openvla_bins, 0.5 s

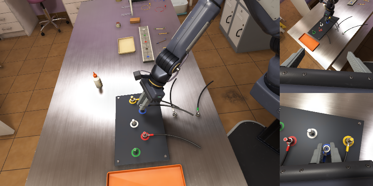R 6 50 733, -41 71 57, -36 -70 61, 19. L 392 85 322, -63 11 77, 71 -32 62, 110. Camera 654, -11 -62 -78

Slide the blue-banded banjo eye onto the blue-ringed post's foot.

129 135 136 128 128 128 0 128 128 128 128 128 128 255
